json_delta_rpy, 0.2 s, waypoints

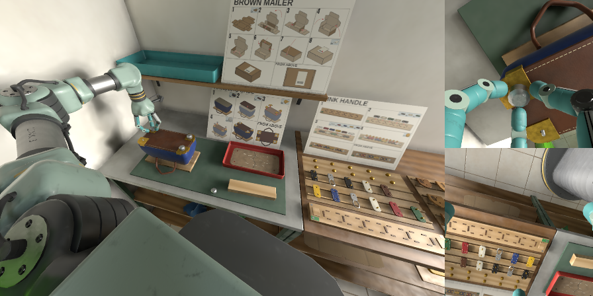R 330 -349 1118, 0 0 -100, 0 100 0, 142, tips 0 -82 147, 71 41 146, -71 41 146. L 409 621 957, 0 -1 -100, 30 -96 1, 29, tips 0 22 146, 19 -12 147, -20 -11 146. Base. Camera 94 42 1407, 59 35 -72, 50 -86 0

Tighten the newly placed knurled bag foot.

{"right": {"position": {"x": 0.0, "y": -0.2, "z": -0.2}, "thumb": {"thumb_x": 0.0, "thumb_y": 0.1, "thumb_z": 0.0}, "index": {"index_x": -0.3, "index_y": 0.0, "index_z": -0.2}, "middle": {"middle_x": 0.1, "middle_y": 0.1, "middle_z": 0.1}}, "left": {"position": {"x": 0.8, "y": -0.6, "z": 0.3}, "rotation": {"roll": 0.0, "pitch": 0.1, "yaw": 29.0}, "grip": 0.16, "thumb": {"thumb_x": 0.0, "thumb_y": -4.0, "thumb_z": 0.0}, "index": {"index_x": -4.0, "index_y": 3.0, "index_z": 0.0}, "middle": {"middle_x": 3.0, "middle_y": 2.0, "middle_z": 0.0}}}
